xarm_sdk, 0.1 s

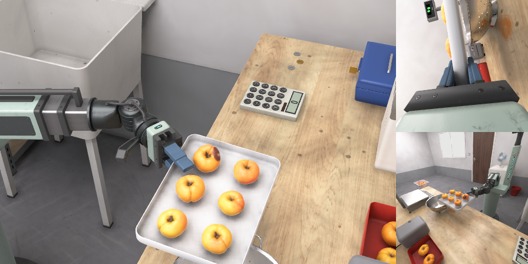R 782 16 177, 83 -56 -7, -3 7 -100, 29. Camera 1088 -752 1004, -26 71 -65, 94 35 1
arm.set_servo_cartesian([782.2, 16.2, 177.1, -93.9, 2.3, -124.2])
arm.set_gripper_position(263)

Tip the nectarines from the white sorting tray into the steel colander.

arm.set_servo_cartesian([785.9, 8.7, 179.0, -93.7, 2.9, -126.6])
arm.set_gripper_position(0)
